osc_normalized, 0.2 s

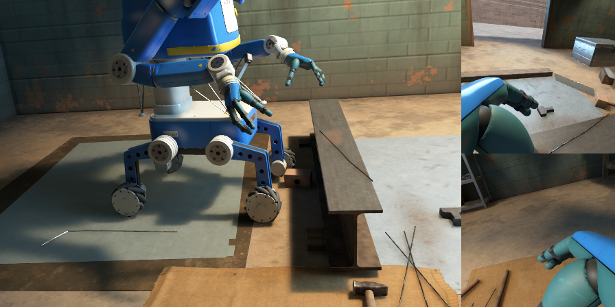R 295 -424 417, 77 -17 -61, -26 -96 -6, 96, tips 15 -12 123, 21 106 124, 4 106 125. L 364 75 411, 8 -75 -66, -100 -8 -3, 96, tips 15 12 123, 21 -106 124, 4 -106 125. Base. Camera 553 -1692 784, -25 91 -33, 97 24 -8

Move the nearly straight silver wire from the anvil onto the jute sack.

[0.004, 0.000, 0.002, 0.000, 0.000, 0.000, -1.00, 0.000, 0.000, 0.000, 0.000, 0.000, 0.000, 0.000, -0.013, 0.000, 0.004, 0.000, 0.001, 0.000, 0.000, 0.000, -1.00, 0.000, 0.000, 0.000, 0.000, 0.000, 0.000, 0.000, 0.000, 0.000, 0.000, 0.000, 0.000]
